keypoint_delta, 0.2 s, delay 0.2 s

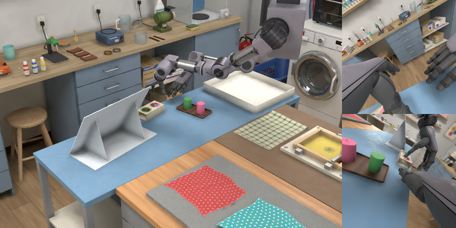R 78 1191 2383, 6 99 -11, -80 -2 -59, 28, tips 55 104 74, 30 141 100, 5 153 101, -20 145 98, -44 122 86. L -77 1135 2284, 13 99 5, 70 -6 -71, 96, tips 14 13 123, 26 -105 124, 5 -106 126, -16 -107 122, -39 -99 105. Base. Camera 1212, 0 49 87, 100 0 0

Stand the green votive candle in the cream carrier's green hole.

R501500500503501503495500498t501500501i500502496m500500500r500499499l500500500 L501501500499499501499500500t500500500i500500501m500500500r500501500l499497498 B475405432
